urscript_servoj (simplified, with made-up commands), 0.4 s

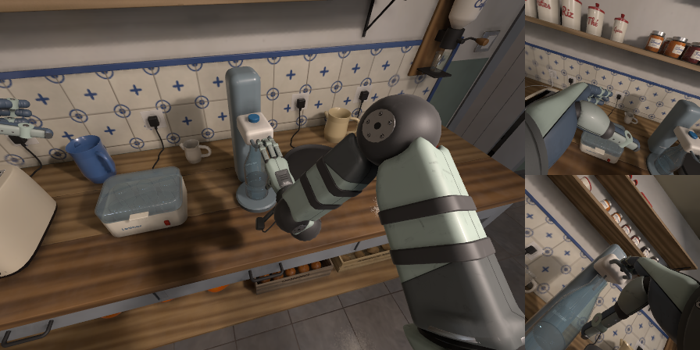R joints 124 9 27 120 59 93 33, 581 -138 219, 88 12 -46, 45 5 89, 81, tips 13 -23 97, 18 105 95, 3 102 98, -10 104 94. L joints 156 67 74 122 63 3 29, 483 218 465, 52 -73 -44, -82 -57 -2, 81, tips 13 10 103, 18 -89 104, 3 -89 105, -11 -90 102. Torso joints 752. Camera 131 -19 629, 70 -18 -69, -25 -97 0
right: servoj([2.1657, 0.1504, 0.4667, 2.0983, 1.0292, 1.6275, 0.5744])
right: rq_move(0)
right: set_thumb([0.013, -0.023, 0.097])
right: set_index([0.018, 0.105, 0.095])
right: set_middle([0.003, 0.102, 0.098])
right: set_ring([-0.010, 0.104, 0.094])
left: servoj([2.7303, 1.1781, 1.2843, 2.1361, 1.0974, 0.0518, 0.5148])
left: rq_move(0)
left: set_thumb([0.013, 0.010, 0.103])
left: set_index([0.018, -0.089, 0.104])
left: set_middle([0.003, -0.089, 0.105])
left: set_ring([-0.011, -0.090, 0.102])
set_torso([0.752])

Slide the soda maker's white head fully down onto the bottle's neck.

right: servoj([2.1198, 0.1459, 0.4573, 2.0784, 1.0161, 1.6426, 0.5690])
right: set_thumb([0.013, -0.022, 0.097])
right: set_index([0.017, 0.089, 0.102])
right: set_middle([0.004, 0.098, 0.100])
right: set_ring([-0.010, 0.095, 0.098])
left: servoj([2.7284, 1.1735, 1.2835, 2.1306, 1.0954, 0.0518, 0.5137])
